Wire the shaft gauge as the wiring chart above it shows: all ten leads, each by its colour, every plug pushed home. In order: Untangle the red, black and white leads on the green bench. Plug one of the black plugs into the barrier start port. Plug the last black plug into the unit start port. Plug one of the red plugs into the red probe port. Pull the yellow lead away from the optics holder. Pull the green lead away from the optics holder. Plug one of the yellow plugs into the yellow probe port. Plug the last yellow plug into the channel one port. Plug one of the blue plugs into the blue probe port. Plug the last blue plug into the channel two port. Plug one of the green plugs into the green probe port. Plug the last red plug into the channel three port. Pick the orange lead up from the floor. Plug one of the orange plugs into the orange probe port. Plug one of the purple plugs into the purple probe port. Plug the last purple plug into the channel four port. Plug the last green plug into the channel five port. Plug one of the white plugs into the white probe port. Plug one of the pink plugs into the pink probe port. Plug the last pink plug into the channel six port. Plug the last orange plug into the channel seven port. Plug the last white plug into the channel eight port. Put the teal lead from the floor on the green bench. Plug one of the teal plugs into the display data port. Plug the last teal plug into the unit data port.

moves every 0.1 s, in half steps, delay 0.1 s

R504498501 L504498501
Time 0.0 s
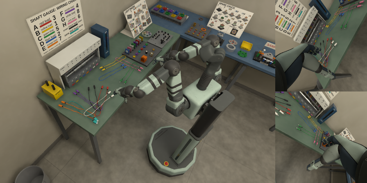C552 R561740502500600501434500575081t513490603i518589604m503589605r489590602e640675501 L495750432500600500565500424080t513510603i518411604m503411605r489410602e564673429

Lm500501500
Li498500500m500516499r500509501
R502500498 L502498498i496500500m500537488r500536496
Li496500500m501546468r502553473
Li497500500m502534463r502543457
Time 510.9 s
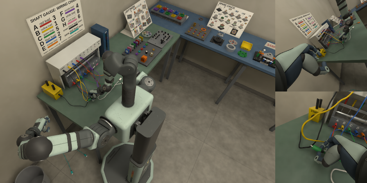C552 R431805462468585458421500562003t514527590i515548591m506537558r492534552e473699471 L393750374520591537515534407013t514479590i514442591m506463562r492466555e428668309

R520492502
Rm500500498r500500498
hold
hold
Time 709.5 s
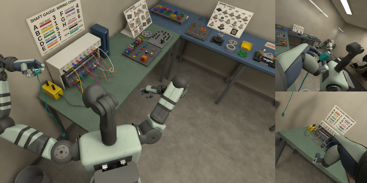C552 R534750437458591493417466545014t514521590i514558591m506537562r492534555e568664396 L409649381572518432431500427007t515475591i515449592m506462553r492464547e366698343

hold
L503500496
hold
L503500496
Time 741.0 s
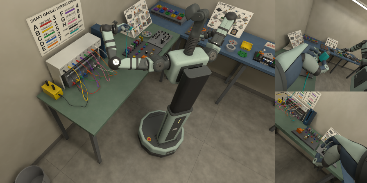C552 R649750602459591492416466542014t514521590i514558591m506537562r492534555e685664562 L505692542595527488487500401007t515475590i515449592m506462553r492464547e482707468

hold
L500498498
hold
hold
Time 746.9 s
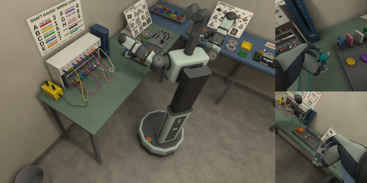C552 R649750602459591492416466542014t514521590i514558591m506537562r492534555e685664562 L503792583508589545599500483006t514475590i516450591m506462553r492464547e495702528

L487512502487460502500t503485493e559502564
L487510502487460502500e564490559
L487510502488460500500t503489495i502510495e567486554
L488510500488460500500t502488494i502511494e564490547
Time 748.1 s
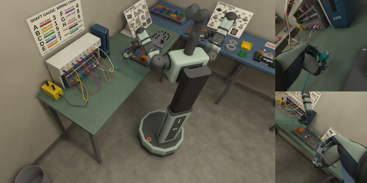C552 R649750602459591492416466542014t514521590i514558591m506537562r492534555e685664562 L495800585488598515578500563006t515475590i515450591m506462553r492464547e526705552

L482514499491464492500t501492496i502508496e531556516
L484516499493470495500t500493497i501508497e533552517
L486518499495478495500t501491496i502509496
L488522500498486498500t501490496i502510495
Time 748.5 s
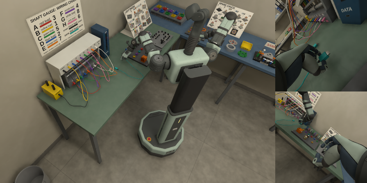C552 R649750602459591492416466542014t514521590i514558591m506537562r492534555e685664562 L492804585490599508562500578006t515475590i515450592m506462553r492464547e531716555

L486524499t501491496
L488522498t501494497i500507496
L491518496
Li500507497
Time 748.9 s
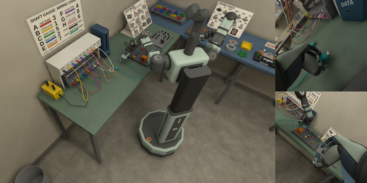C552 R649750602459591492416466542014t514521590i514558591m506537562r492534555e685664562 L490808586490599507560500580006t515475590i516450592m506462553r492464547e532722555

hold
L499498496
hold
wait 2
L497498493
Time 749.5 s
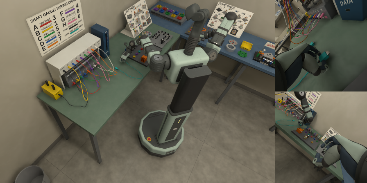C552 R649750602459591492416466542014t514521590i514558591m506537562r492534555e685664562 L489809586490599508560500580006t515475590i516450592m506462553r492464547e533723555

hold
hold
hold
L496500497
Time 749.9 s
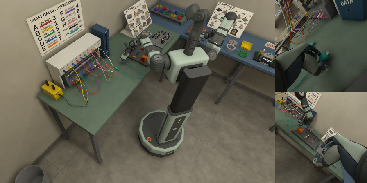C552 R649750602459591492416466542014t514521590i514558591m506537562r492534555e685664562 L489809585490599508560500580006t515475590i516450592m506462553r492464547e532723555

L492502500
L487506502
L485506503
L487506504
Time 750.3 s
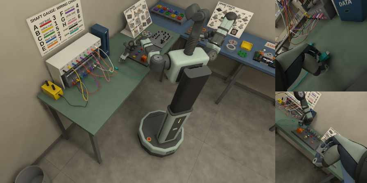C552 R649750602459591492416466542014t514521590i514558591m506537562r492534555e685664562 L487810586490599507560500580006t515475590i516450592m506462553r492464547e533726555

L491502502
L496500499
L496498497
hold
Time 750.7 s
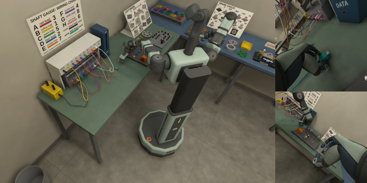C552 R649750602459591492416466542014t514521590i514558591m506537562r492534555e685664562 L486810587490599507560500580006t515475590i516450592m506462553r492464547e534729555

hold
Lt500497499i500504499
Lt501500500i500501500
Lt500501500i500499500
hold
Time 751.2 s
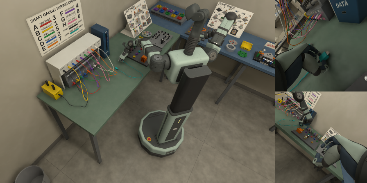C552 R649750602459591492416466542014t514521590i514558591m506537562r492534555e685664562 L486810587490599508560500580007t516475591i515449593m506462553r492464547e534729555

Lt499501499i500499499
Lt499502499
Lt499506500i500495499
Lt499508500i499491499m500501504r500501504
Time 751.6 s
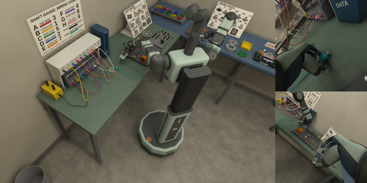C552 R649750602459591492416466542014t514521590i514558591m506537562r492534555e685664562 L486810587490599508560500580010t515478590i515447592m506462553r492464547e534729555

Lt499505501i499493500m500500505
Lt499501500m500500505r500501504
Lt500498500m500500505r500501504
Lr500501504
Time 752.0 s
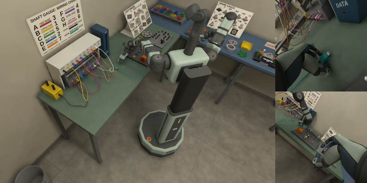C552 R649750602459591492416466542014t514521590i514558591m506537562r492534555e685664562 L485810587490599508560500580020t514484591i514439592m506462557r492465551e534729555

Lt500499500m500501504r500501504
hold
hold
L501490496t500497500i500503500
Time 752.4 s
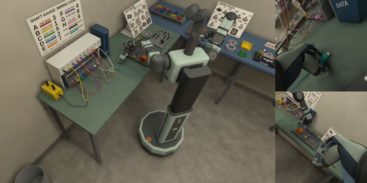C552 R649750602459591492416466542014t514521590i514558591m506537562r492534555e685664562 L486810587490599508560500580018t514482590i514439592m506463562r492466556e534729555

L501478496i500504499m500500499r500500499
L501466496t500499500i500501500m499500500r500500499
L499462494500502500500t500499500i500502500
L502464490498510500500t500494498i501506498m500500498r500500499
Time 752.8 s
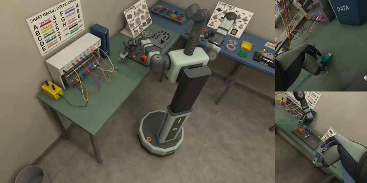C552 R649750602459591492416466542014t514521590i514558591m506537562r492534555e685664562 L486806588490599508560500580014t514480590i514442591m505463562r492466555e532723555

L504468489498520502500t501500500i500501500m501500500r500500501
L509476487497530504500t500501500i500498500m500500501
L511482488499536504500t500502501
L513486486499538504500
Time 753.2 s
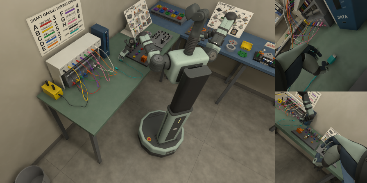C552 R649750602459591492416466542014t514521590i514558591m506537562r492534555e685664562 L487800586489599508570502571012t514478590i514444591m506464562r492466555e529713554

L513486486499540504500
L511486488499540504500
L511486488499538504500
L511486486499538504500
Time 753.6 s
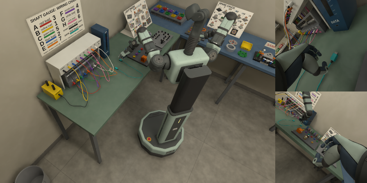C552 R649750602459591492416466542014t514521590i514558591m506537562r492534555e685664562 L490797584489599510589505546013t514479590i514442591m505464563r492466556e526700551

L511486486501538504500
L511486488501540504500
L511486488501540504500
L511486486501538504500
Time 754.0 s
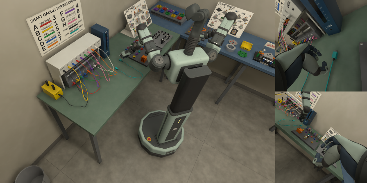C552 R649750602459591492416466542014t514521590i514558591m506537562r492534555e685664562 L492795582488598514598509519013t514479590i514442591m505464563r492466556e525692549

L511488486501538504500e487476485
L511488486501538504500
L511486488502540502500
L511486486504540503500
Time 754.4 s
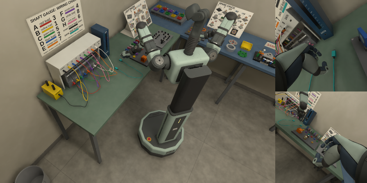C552 R649750602459591492416466542014t514521590i514558591m506537562r492534555e685664562 L495792580489598518599512492013t514479590i514442591m505464563r492466556e523687545

L509486485504538503500
L511488486503538505500
L511486488504538503500
L509484485504538503500
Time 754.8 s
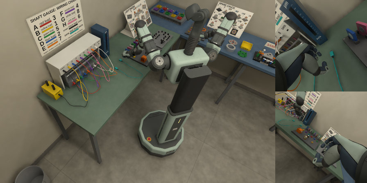C552 R649750602459591492416466542014t514521590i514558591m506537562r492534555e685664562 L497790578492597522594515468013t514479590i514442591m505464563r492466556e521683542

L507482483504538503500
L508478481504540503500
L506472479504540501500
L505468476504540501500
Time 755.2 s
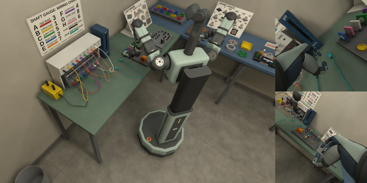C552 R649750602459591492416466542014t514521590i514558591m506537562r492534555e685664562 L499786575496597525581518444013t514479590i514442591m505464563r492466556e514678534

L505468474504538501500
L507466477504538501500
L506466479504540501500
L508466479506542501500
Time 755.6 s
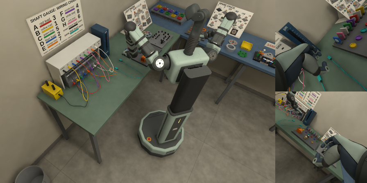C552 R649750601459591492416466542014t514521590i514558591m506537562r492534555e685665562 L500778570503596529560521423013t514479590i514442591m505464563r492466556e499673510

L508466479506542499500
L508466479506540499500
L506464479506540499500
L507466477504540499500e502484458
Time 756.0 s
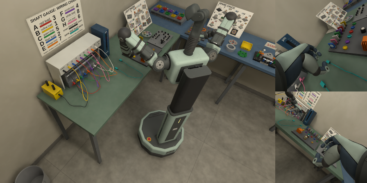C552 R649750601459591492416466542014t514521590i514558591m506537562r492534555e685665562 L502771566512594531535525410013t514479590i514442591m505464563r492466556e494672494

L506466479504540499500e517476487
L506466479504538499500e525472509
L506466479504538499500e526474521
L506464479505540497500e520480520
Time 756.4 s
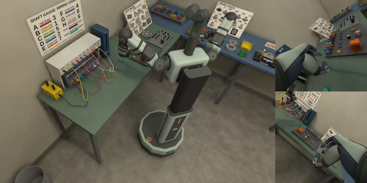C552 R649750601459591492416466542014t514521590i514558591m506537562r492534555e685665562 L503765562519594530512528405013t514479590i514442591m505464563r492466556e497668493

L506466479505540497500e517486520
L506466479505538497500e513492517
L506466479505538497500e506496509
L506466481503538494500e502500509
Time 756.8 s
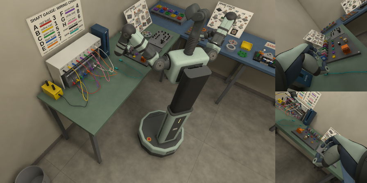C552 R649750602459591492416466542014t514521590i514558591m506537562r492534555e685664562 L505758558528592526485531406013t514479590i514442591m505464563r492466556e501665496

L505468483503536494500e502502513
L505474485503530496500e500504510
L505480487502524498500
L504488491
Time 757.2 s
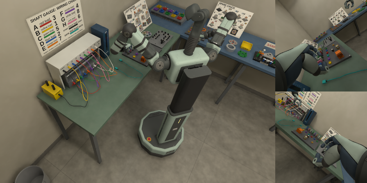C552 R649750602459591492416466542014t514521590i514558591m506537562r492534555e685665562 L507751554537591519461534414013t514479590i514442591m505464563r492466556e502664498

hold
hold
hold
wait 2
L502500500
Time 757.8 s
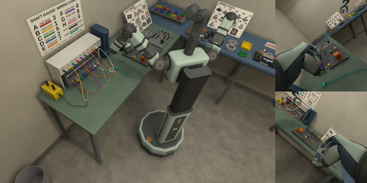C552 R649750602459591492416466542014t514521590i514558591m506537562r492534555e685664562 L507750553538591518459534416013t514479590i514442591m505464563r492466556e502664498

hold
L502498500
hold
hold
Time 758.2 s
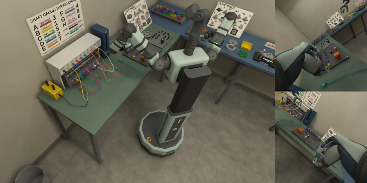C552 R649750602459591492416466542014t514521590i514558591m506537562r492534555e685664562 L507750554538591518459534415013t514479590i514442591m505464563r492466556e502664498

hold
B500502502
B500506509
B501513520
B501521531
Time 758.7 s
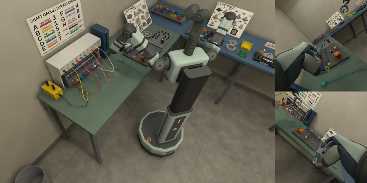C552 R644750602458590491415465540014t514521590i514558591m506537562r492534555e680665563 L504750551537591519461533414013t514479590i514442591m505464563r492466556e499664494

B501528541
B500534551
B500540560
B500545567
